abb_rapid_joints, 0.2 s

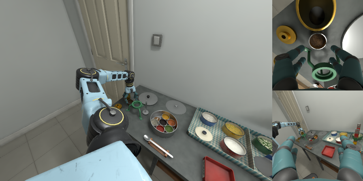R joints -22 51 41 136 130 -64 59, 359 -198 1148, 34 93 -15, 89 -37 -26, 112, tips 19 -66 131, 19 66 131, -19 66 131, -19 -66 131. L joints 68 106 -88 82 -75 74 -26, 278 631 881, 0 -11 -99, 100 0 0, 66, tips 19 41 131, 19 -41 131, -19 -42 131, -19 41 131. Torso joints 686. Base. Head 66 36. Camera 86 81 1402, 32 74 -59, 92 -40 0
T_ROB_R: MoveAbsJ [-21.9,50.5,41.3,136.0,129.6,-64.3,59.4], vmax, fine, tool0;
T_ROB_R: g_MoveTo 111.7;
T_ROB_R: Set_thumb [18.6,-65.9,131.1];
T_ROB_R: Set_index [18.6,65.7,131.2];
T_ROB_R: Set_middle [-18.6,65.7,131.2];
T_ROB_R: Set_ring [-18.6,-65.7,131.2];
T_ROB_L: MoveAbsJ [67.9,105.7,-88.3,82.4,-75.5,74.0,-26.4], vmax, fine, tool0;
T_ROB_L: g_MoveTo 65.9;
T_ROB_L: Set_thumb [19.0,41.2,131.2];
T_ROB_L: Set_index [18.6,-40.9,131.2];
T_ROB_L: Set_middle [-18.6,-41.5,130.8];
T_ROB_L: Set_ring [-18.6,41.4,131.3];
Set_torso [686.2];
Set_base [0.0,0.0,0.0];
Set_head [66.3,36.2];

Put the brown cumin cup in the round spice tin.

T_ROB_L: MoveAbsJ [66.8,104.0,-90.9,81.1,-74.5,70.5,-27.0], vmax, fine, tool0;
T_ROB_L: g_MoveTo 66.5;
T_ROB_L: Set_thumb [19.0,41.4,131.2];
T_ROB_L: Set_index [18.6,-41.3,131.2];
T_ROB_L: Set_middle [-18.6,-41.9,130.8];
T_ROB_L: Set_ring [-18.6,41.8,131.3];
Set_head [66.2,36.2];
